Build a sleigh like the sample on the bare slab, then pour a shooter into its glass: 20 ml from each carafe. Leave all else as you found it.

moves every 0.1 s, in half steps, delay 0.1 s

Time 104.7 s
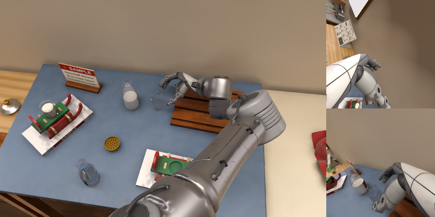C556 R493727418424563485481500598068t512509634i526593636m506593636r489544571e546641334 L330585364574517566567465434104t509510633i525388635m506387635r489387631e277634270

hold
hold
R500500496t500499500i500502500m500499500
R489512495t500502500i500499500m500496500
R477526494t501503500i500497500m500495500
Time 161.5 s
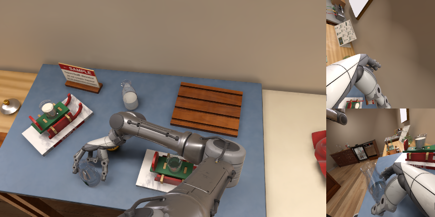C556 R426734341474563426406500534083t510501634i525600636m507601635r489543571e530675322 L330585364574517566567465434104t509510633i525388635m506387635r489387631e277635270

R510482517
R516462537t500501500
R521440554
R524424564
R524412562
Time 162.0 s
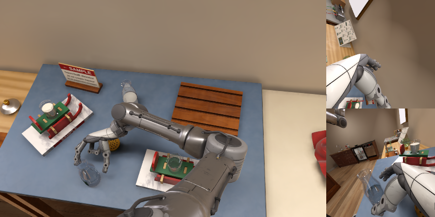C556 R429727348474563427406500534083t510501634i525600636m507601635r489543571e531671325 L330585364574517566567465434104t509510633i525388635m506387635r489387631e277634270

R521408552e507448535
R516420539
R511440525
R507468511
hold
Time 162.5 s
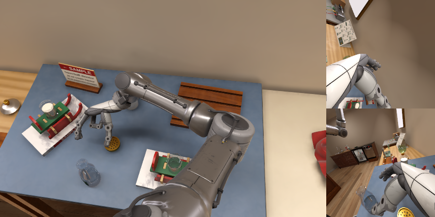C556 R433707361474563427406500534083t511501634i525600636m507601635r489543571e534660332 L330585364574517566567465434104t509510633i525388635m506387635r489387631e277635270

hold
hold
hold
hold
R502498496
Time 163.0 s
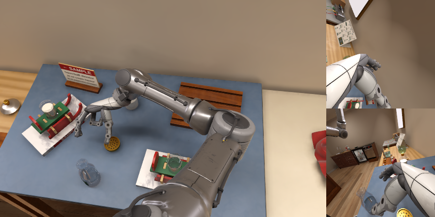C556 R433706361474563426406500534083t511501634i525600636m507601635r489543571e534660333 L330585364574517566567465434104t509510633i525388635m506387635r489387631e277635270

hold
hold
hold
hold
hold
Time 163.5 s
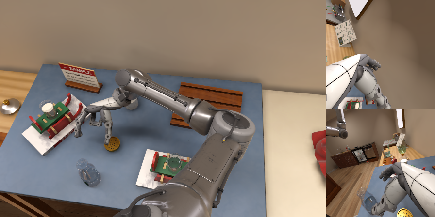C556 R433706361474563426406500534083t511501634i525600636m507601635r489543571e534660333 L330585364574517566567465434104t509510633i525388635m506387635r489387631e277635270

hold
hold
hold
hold
hold
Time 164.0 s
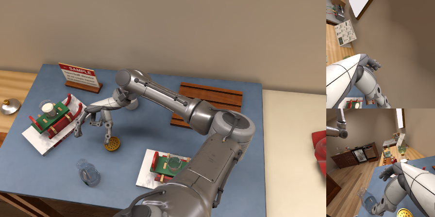C556 R433706361474563426406500534083t511501634i525600636m507601635r489543571e534660333 L330585364574517566567465434104t509510633i525388635m506387635r489387631e277635270

hold
hold
hold
hold
hold
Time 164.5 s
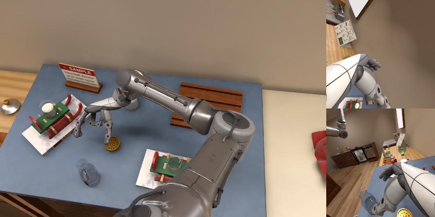C556 R433706361474563426406500534083t511501634i525600636m507601635r489543571e534660333 L330585364574517566567465434104t509510633i525388635m506387635r489387631e277635270

done
